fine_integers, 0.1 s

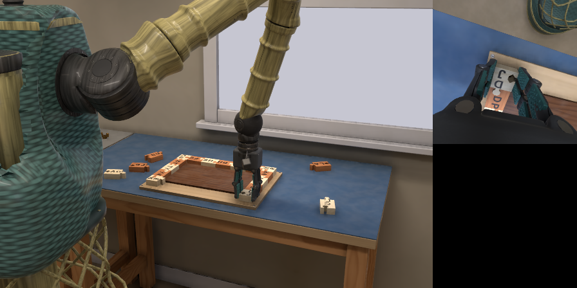R 495 -421 42, 0 1 -100, 10 99 1, 43. Base. Camera -841 -752 678, 90 29 -33, 30 -95 -1
49450,-42081,4216,1611,31370,119,4292,0,0,0

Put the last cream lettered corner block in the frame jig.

49425,-42029,3987,1625,31389,124,3320,0,3,4
